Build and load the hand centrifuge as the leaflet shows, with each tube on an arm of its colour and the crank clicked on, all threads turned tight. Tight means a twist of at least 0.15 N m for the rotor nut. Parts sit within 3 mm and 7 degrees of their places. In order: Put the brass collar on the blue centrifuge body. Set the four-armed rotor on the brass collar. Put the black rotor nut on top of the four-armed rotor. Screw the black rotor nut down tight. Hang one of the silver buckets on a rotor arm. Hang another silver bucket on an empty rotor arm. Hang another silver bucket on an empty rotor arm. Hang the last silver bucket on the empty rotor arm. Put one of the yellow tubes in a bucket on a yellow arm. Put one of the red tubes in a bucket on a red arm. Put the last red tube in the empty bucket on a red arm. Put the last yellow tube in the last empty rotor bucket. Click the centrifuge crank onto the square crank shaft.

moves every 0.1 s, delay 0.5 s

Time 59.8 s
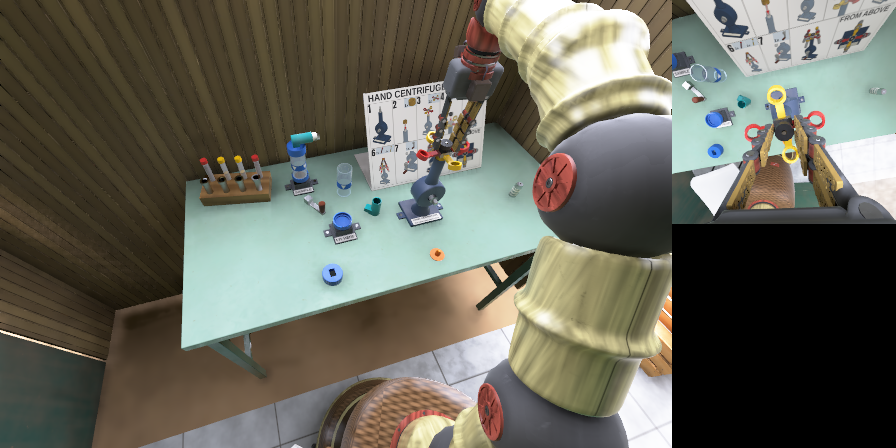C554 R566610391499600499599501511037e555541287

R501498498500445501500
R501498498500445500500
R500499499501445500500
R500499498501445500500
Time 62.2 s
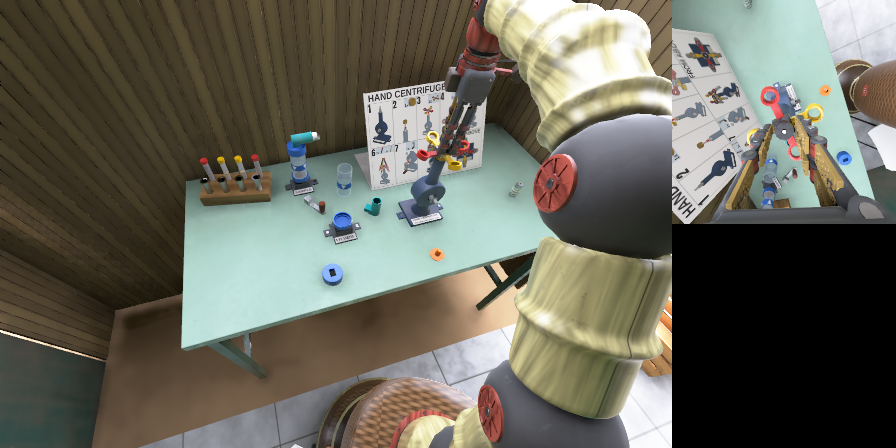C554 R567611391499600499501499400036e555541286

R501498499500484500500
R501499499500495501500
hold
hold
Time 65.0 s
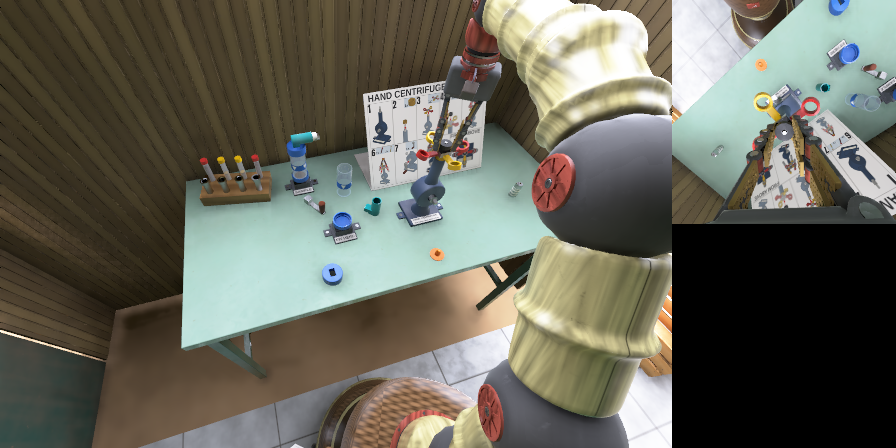C554 R567611391500600499410500544027e555541287

R501498500500555500500
R501498500500555500500
R501498500499555500500
R501498500499555500500
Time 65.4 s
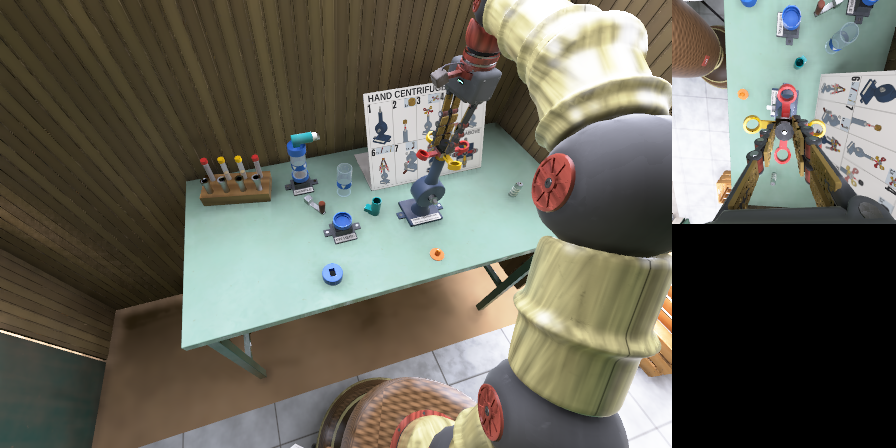C554 R566611391499600499471501596027e555541287

R501498499499556500500
R501498499500552500510
R501498499500535500500
R501498499500516500500
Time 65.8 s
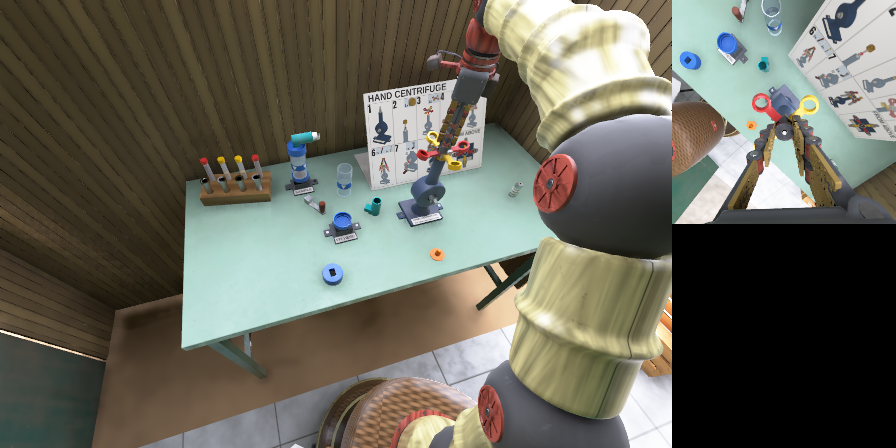C554 R566611391499600500549501587027e555541287

R501498499500505500500
R501498498500498500500
R501498498500478500500
R501498498500457500500
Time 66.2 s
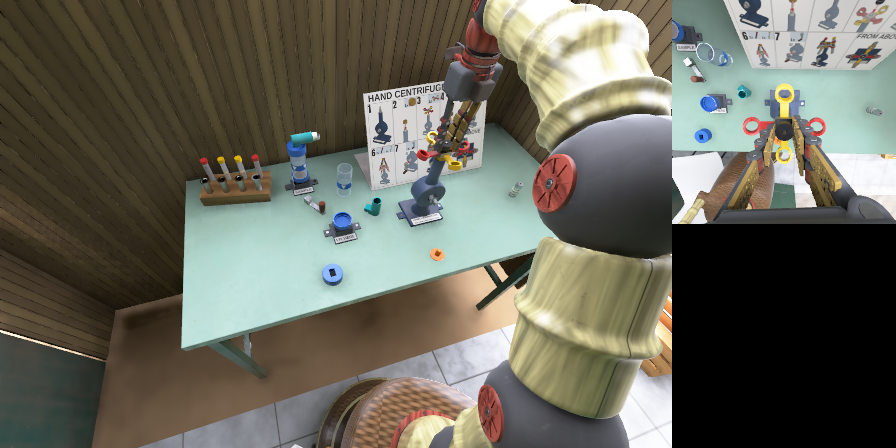C554 R566611391499600499597501525027e555541286

R501498499500448500500
R501499499500446501500
R501499499501446501500
R501499498501446500500
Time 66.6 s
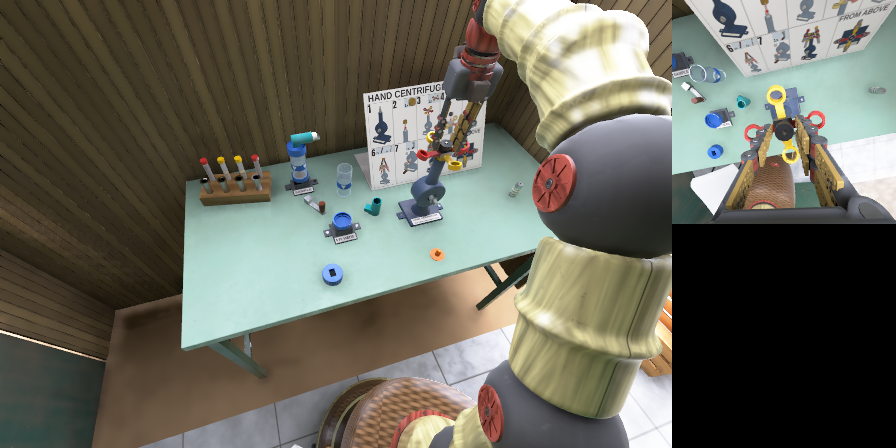C554 R566611391499600499599501512037e555541286

R501498498501446500500
R500498498500446500500
R501498499500447500500
R501498499501447500500
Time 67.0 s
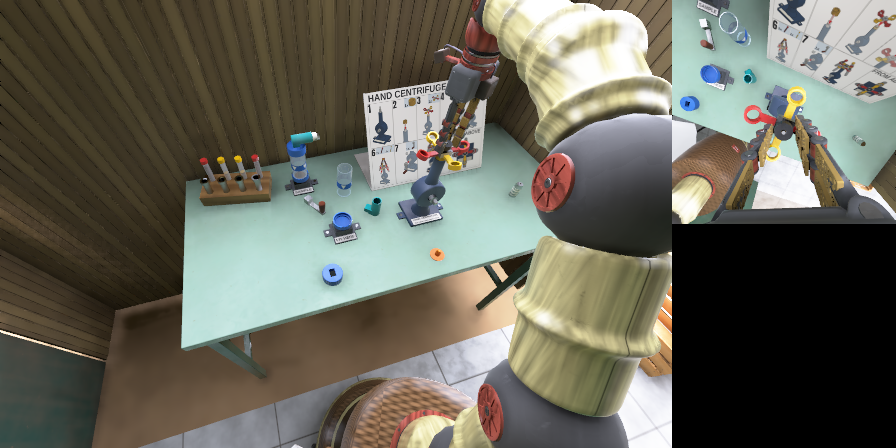C554 R567611391499600499568501573037e555541287

R501498499501446500500
R501498498500446500500
R501499498500446500500
R501499499500446500500
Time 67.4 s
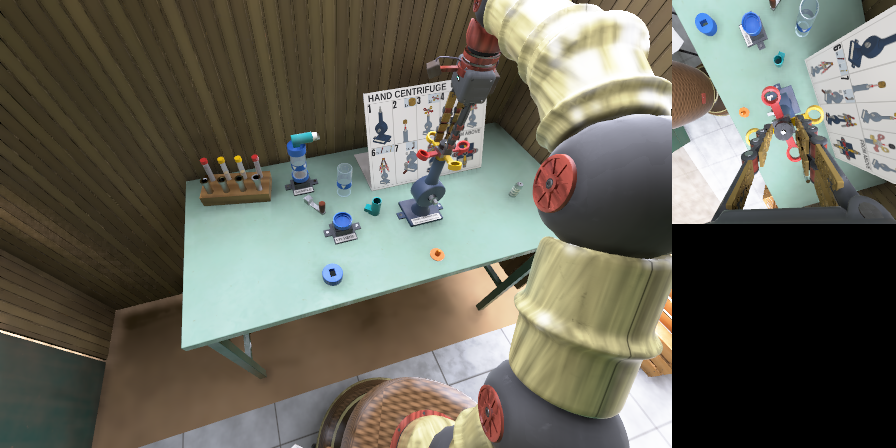C554 R567611391499600499495501600037e555541287

R501499499500446500500
R500498499501447501500
R500498498501447501500
R501498498501446500500
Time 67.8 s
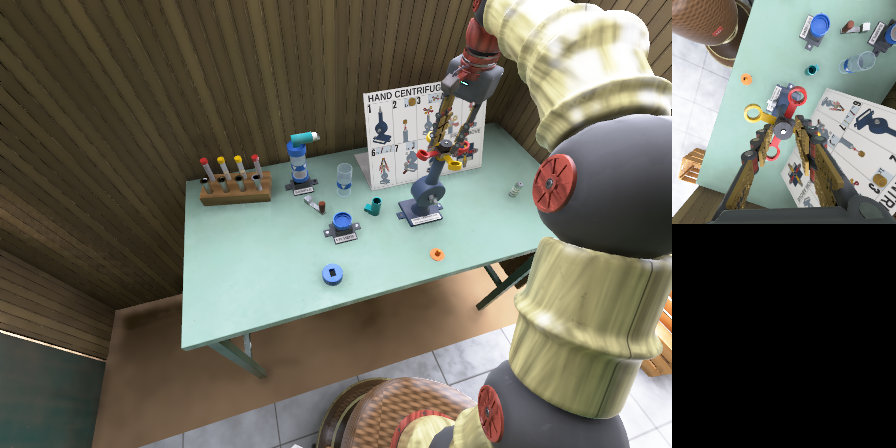C554 R567611391500600499425500566037e555541287

R501498498500446500500
R501499499500446500500
R501499499501446500500
R501499499501446500500
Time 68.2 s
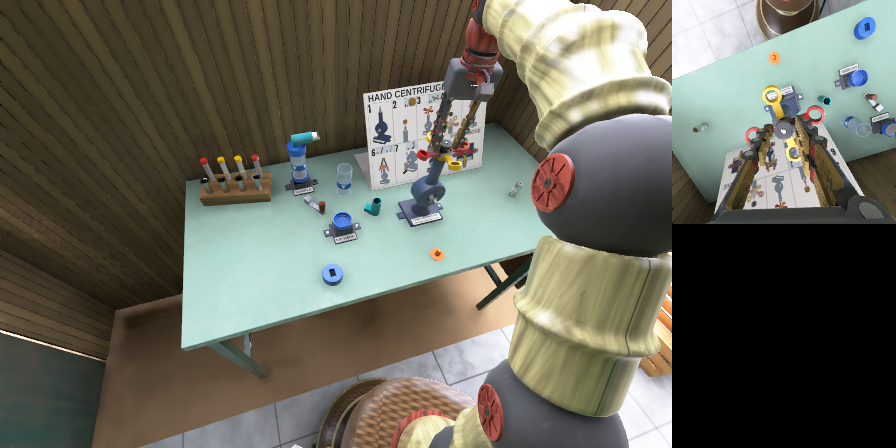C554 R566611391499600499400499493037e555541287

R501498498501446500500
R501498498501447500500
R501498498501447500500
R501498499500449500481
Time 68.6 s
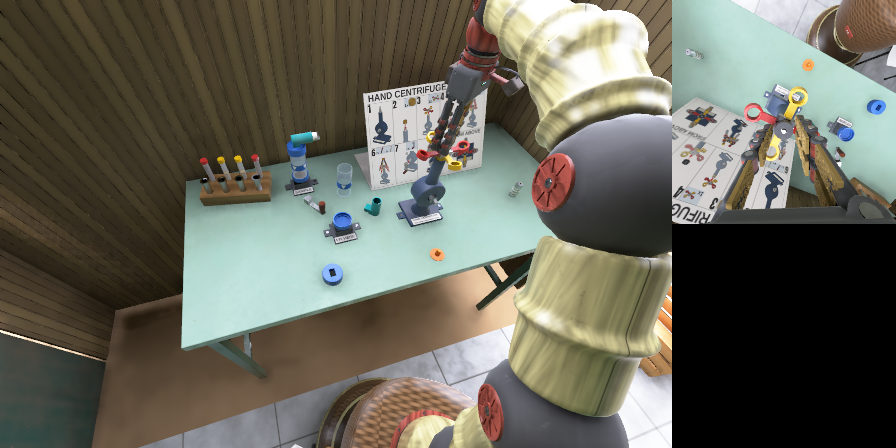C554 R566611391499600499436498423037e555542287

R500498499500466500500
R500499499500484500500
hold
hold
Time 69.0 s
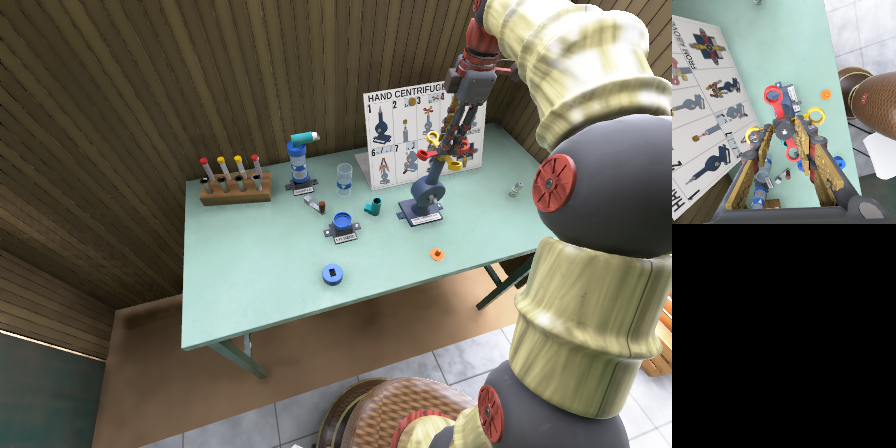C554 R567611391499600499510499400037e555541286

hold
hold
hold
hold
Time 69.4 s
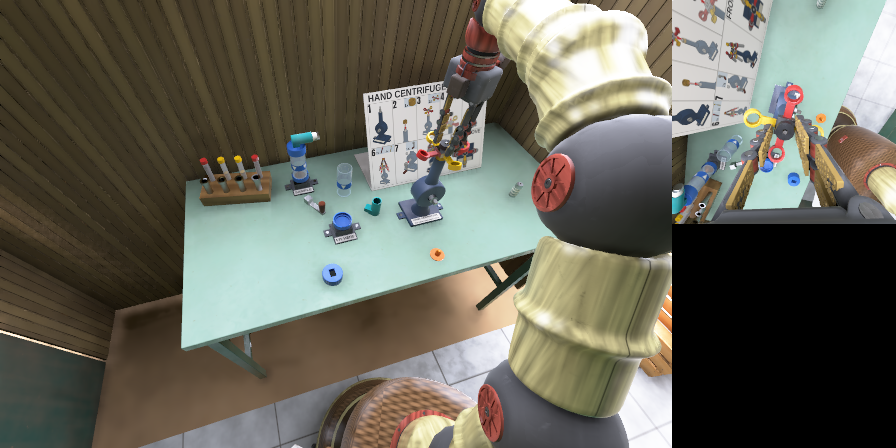C554 R566611391500600499558499418036e555541287

R500498499500521500500
R500498499500543500500
R500498499500552500500
R501498499500553500500
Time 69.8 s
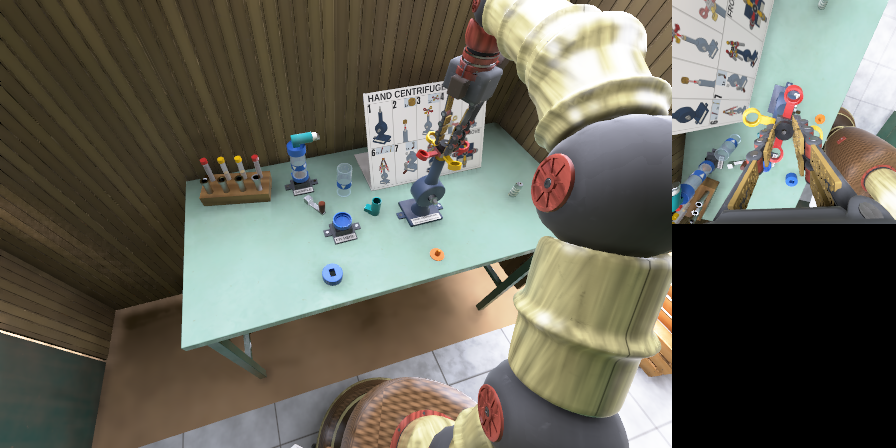C554 R566611391500600499558499419027e555542287

R501498499500553500500
R500498499500553500500
R500498499500553500500
R500498499499553500500
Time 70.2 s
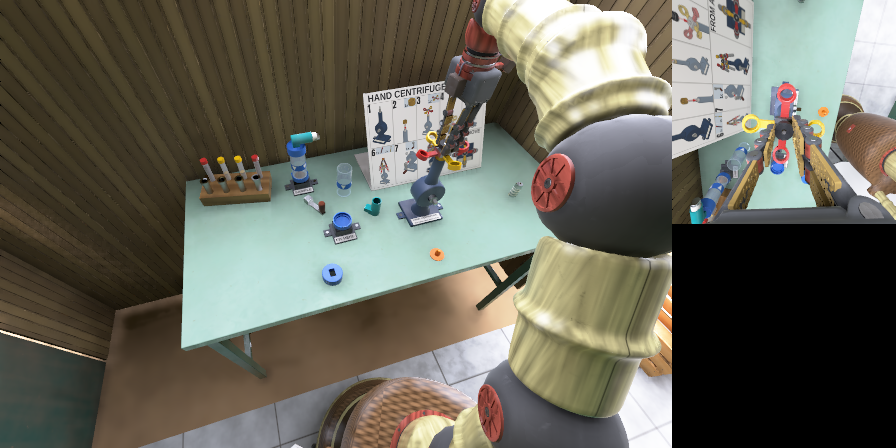C554 R566611391500600499532499405026e554542287

R500498500499553500500
R500498499499553500500
R501498499500553501500
R501498499500553501500
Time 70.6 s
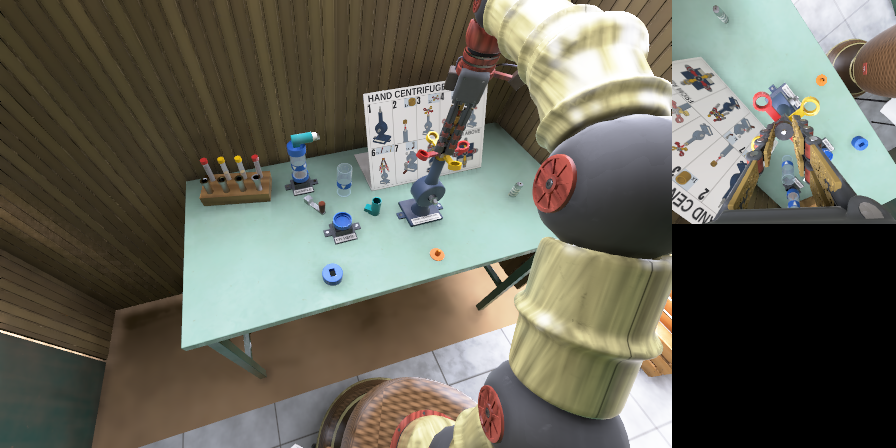C554 R566611391499600499457499410026e555541287

R500498499500553500500
R500498499500553500500
R500498499500553501500
R500498499500552501500
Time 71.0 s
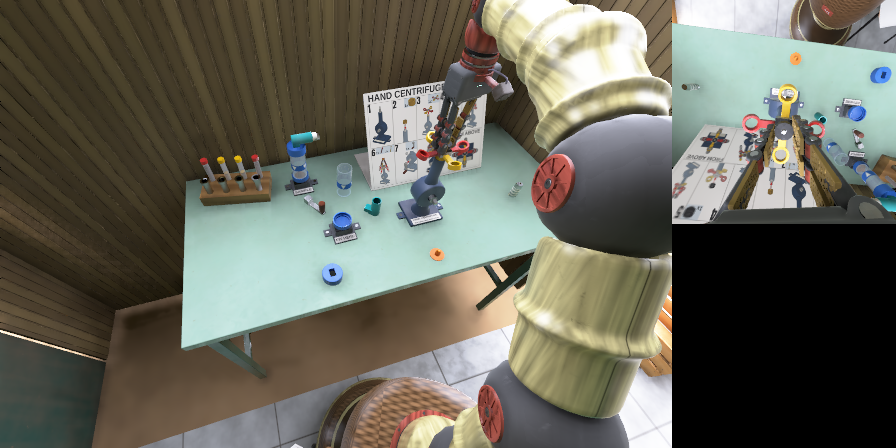C554 R566611391500600499406500466026e554541287

R501498499500552500500
R501498499500553500500
R500498499500553501500
R500498499500549501500
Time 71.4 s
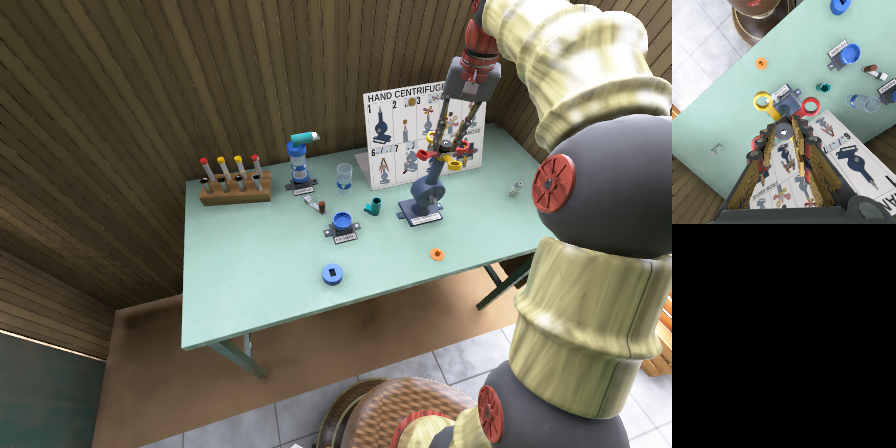C554 R566611391500600499409500542026e554541287

R500498499500534500500
R500498499500517500500
R501498500500507500500
hold
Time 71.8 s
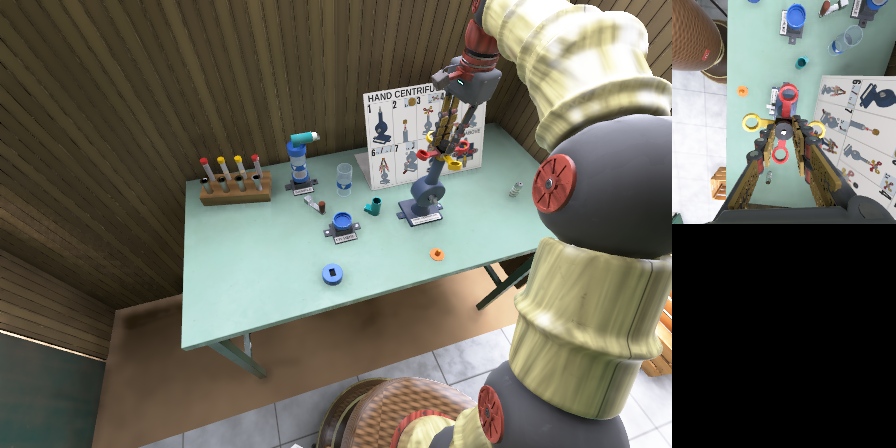C554 R567611391500600499465501594026e555541287

R500498500
hold
R500498500501501500510
R500497500
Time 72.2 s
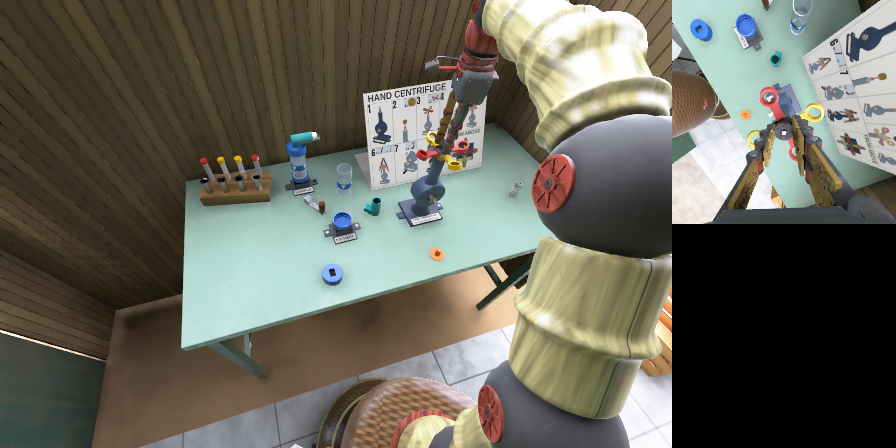C554 R566611391500600499514501599027e554541287

hold
hold
hold
hold
hold
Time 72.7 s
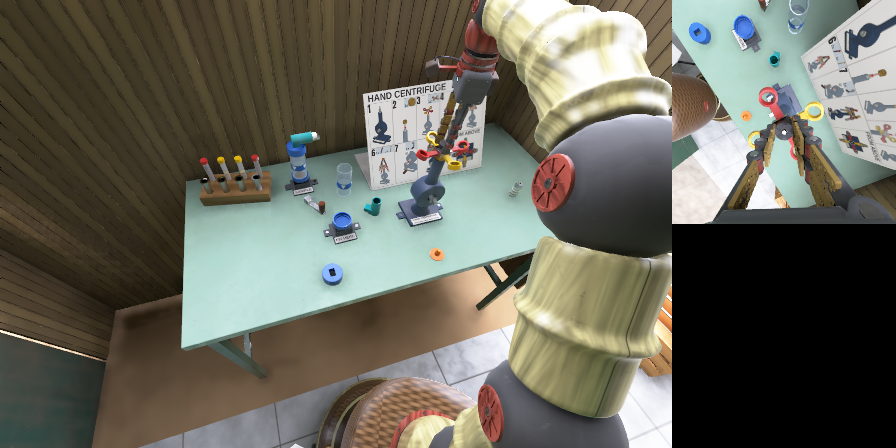C554 R567611391500600499516501599026e554542287

hold
hold
R500487499500499500500
R496477499500498500500
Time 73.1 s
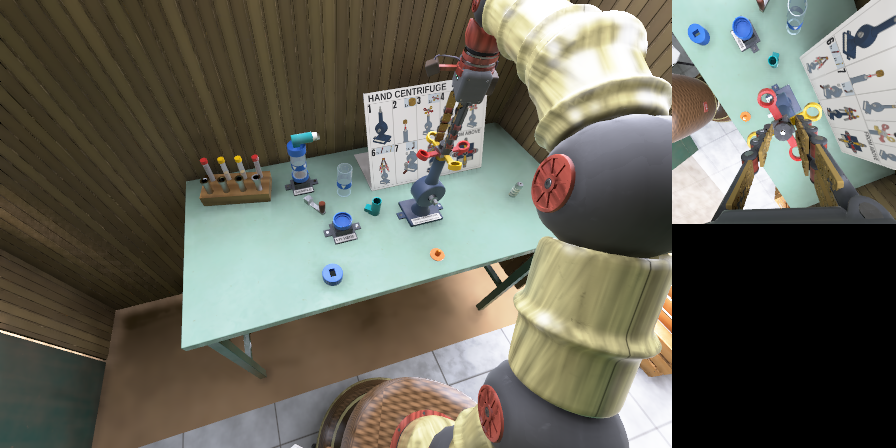C554 R566611391500600499516501599037e555541287

R483476500502493500500
R469484500504487500500
R458493501505483500500
R453501502506482500500
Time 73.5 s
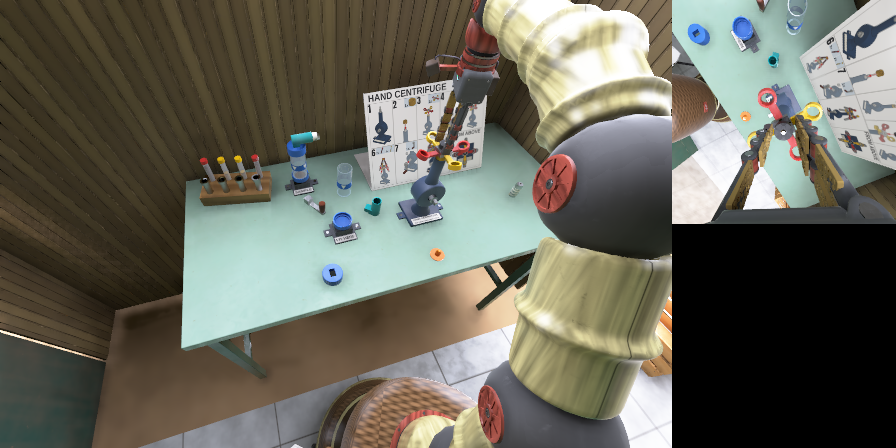C554 R566611391500600499516501599037e555541286

R452506502506482499500
R453507502506482499500
R453507502506482499500
R453509502506482499500
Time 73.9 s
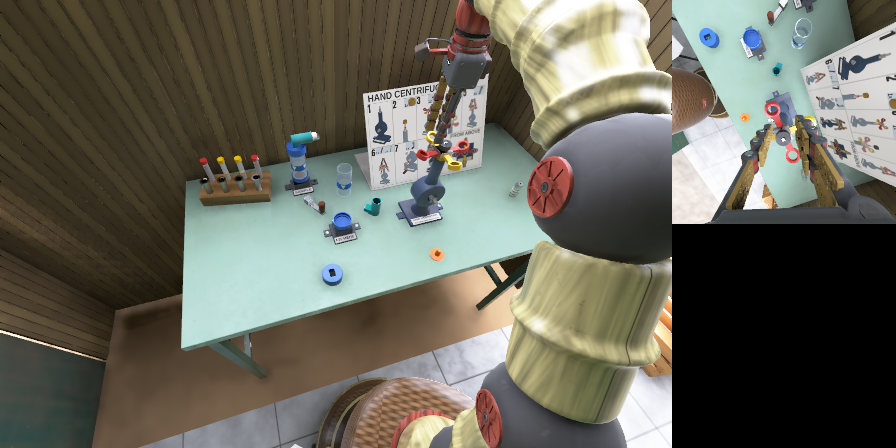C554 R557603391500600503503497600037e552540285

R453510502506482498500
R453510502506483498500
R453510502506483498500
R454511501506482497500
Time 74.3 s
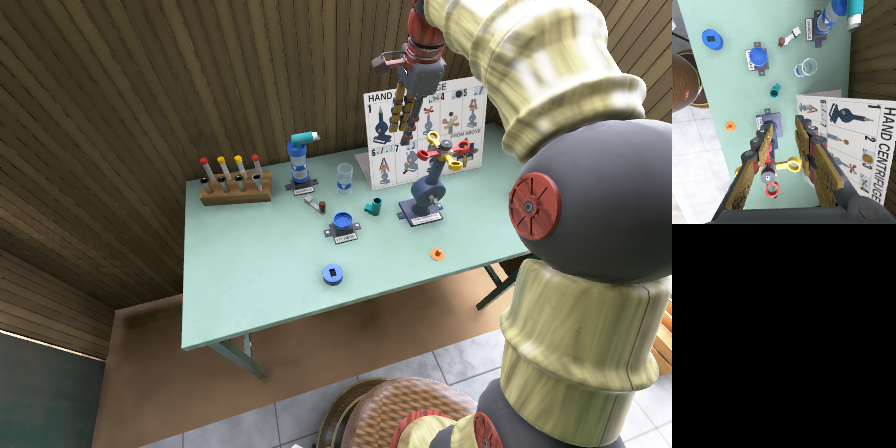C554 R536606393500599511475489596037e546538281

R454511502506482497500
R454511502506483497500
R454512502506483496500
R454512502506483495500
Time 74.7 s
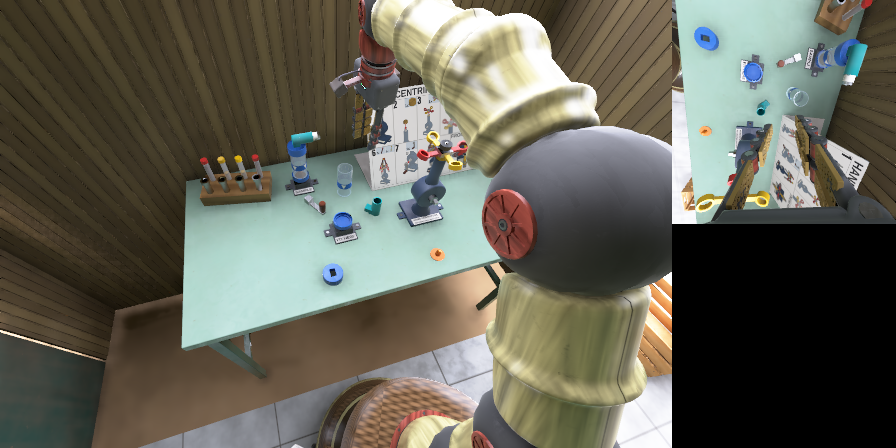C554 R516611395500598519451483585037e540538279

R454512502506483495500
R454512502506483495500
R454513502506483495500
R455514503506483495500
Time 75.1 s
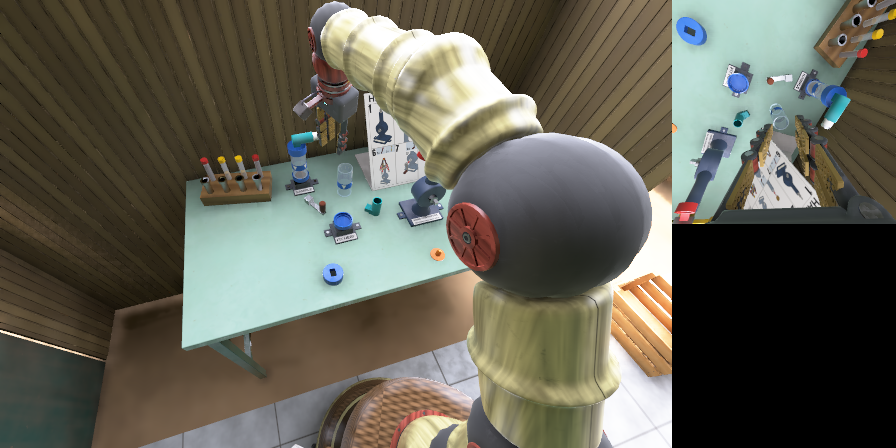C554 R496616396499596527429480568037e534539279

R455515503506483494500
R455515503506483493500
R456516503507484493500
R457518503507484493500
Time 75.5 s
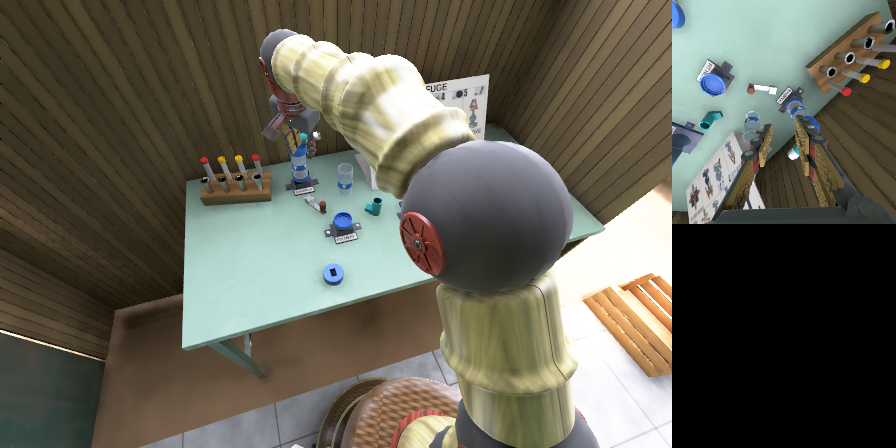C554 R476622398499594535413482546037e526542281

R462521504506485493500
R468522505505486494500
R480520505504490496500
R491515503502495498500
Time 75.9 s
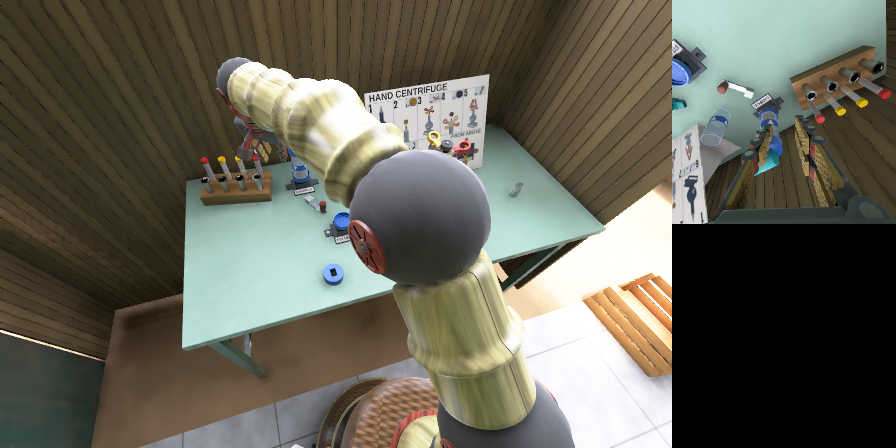C554 R456630400499591542403489522037e517547284

R498508501501498500500
R501503500
hold
hold
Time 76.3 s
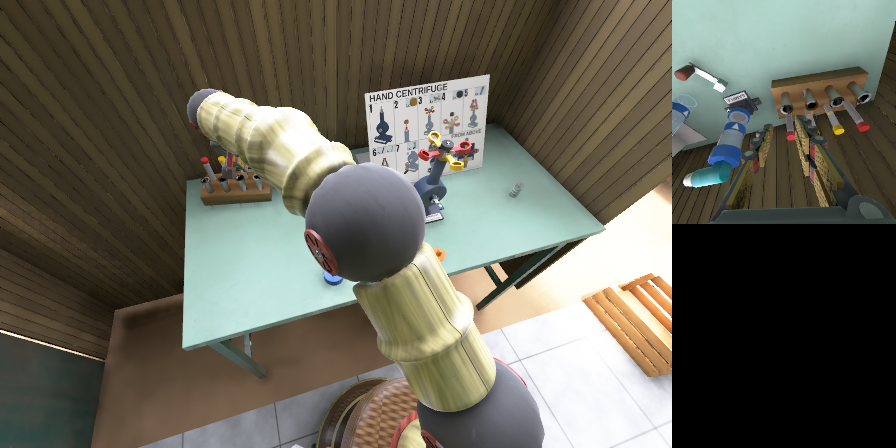C554 R441640402499587549400499500037e507554288

hold
R501506501
R502513504
R503517505499501500500
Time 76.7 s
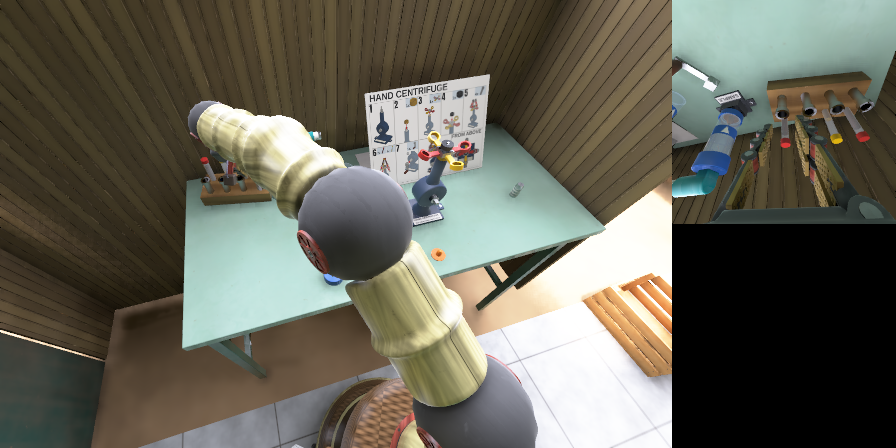C554 R439644403498587550400500497037e505556289

R502514505
R501512503
R501509502500500500484
R501505500
R501502500
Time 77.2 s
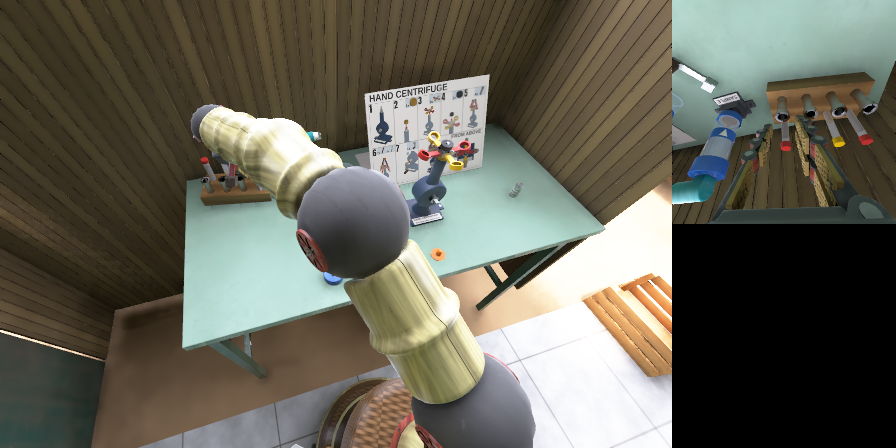C554 R439647404498587550400500497037e504557291

hold
hold
hold
hold
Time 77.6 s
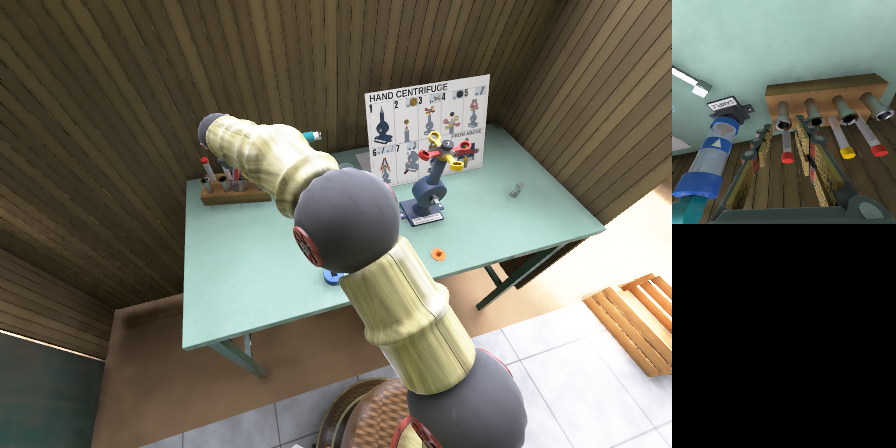C554 R440653406499587549400500498037e503560293

hold
R501498498501500500493
R501498498501500500504
hold
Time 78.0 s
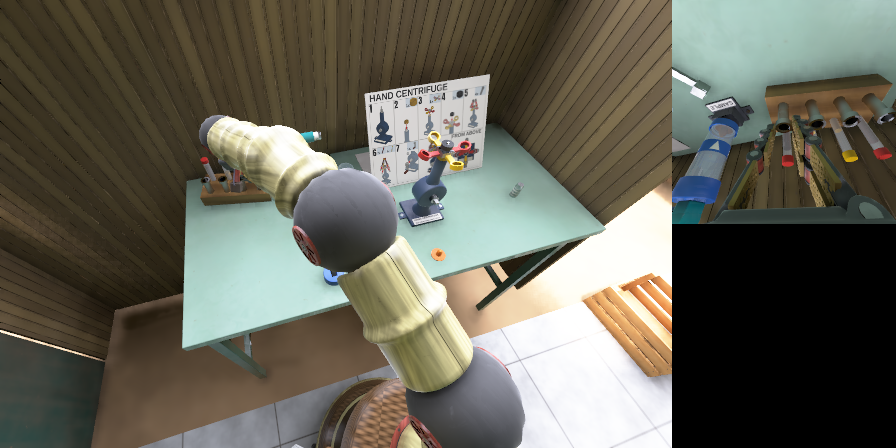C554 R440654407499587549400500498026e503561294

R501498499
R501492499
R501481499
R501471498
